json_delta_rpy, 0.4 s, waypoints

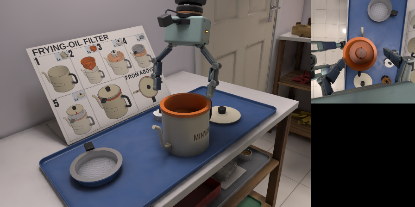R 449 34 968, -4 28 -96, 99 16 0, 134. Camera 117 508 1221, 60 -67 -43, -77 -64 -8

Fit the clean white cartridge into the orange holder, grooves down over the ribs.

{"arm": {"position": {"x": 37.9, "y": -20.2, "z": 10.3}, "rotation": {"roll": 1.0, "pitch": 0.4, "yaw": -20.8}, "grip": 0.83}}
